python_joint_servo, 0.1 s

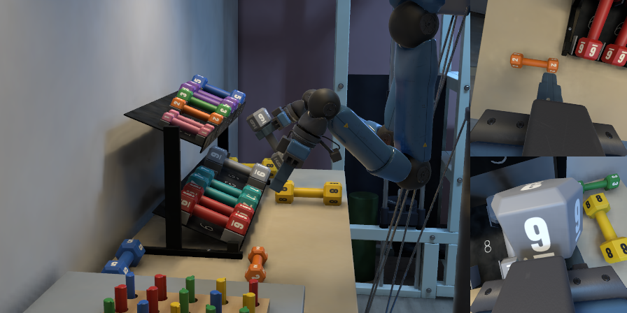R joints 21 6 109 23 -65 -26, 616 -338 201, 81 7 -58, 8 -100 0, 37. L joints 42 -9 140 15 -106 -24, 370 399 211, 47 10 -88, 20 -98 0, 0. Torso joints 645. Base. Camera 14 1806 587, 30 -93 -21, -95 -31 0
right.servo_j([0.367, 0.097, 1.911, 0.399, -1.132, -0.450])
right.gripper.move(0.037)
left.servo_j([0.737, -0.153, 2.446, 0.260, -1.843, -0.412])
left.gripper.move(0.000)
torso.move(0.645)
base.move(0.000, 0.000, 0.000)

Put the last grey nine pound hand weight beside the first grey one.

right.servo_j([0.379, 0.132, 1.928, 0.458, -1.225, -0.501])
right.gripper.move(0.027)
left.servo_j([0.756, -0.160, 2.448, 0.272, -1.840, -0.426])
torso.move(0.647)
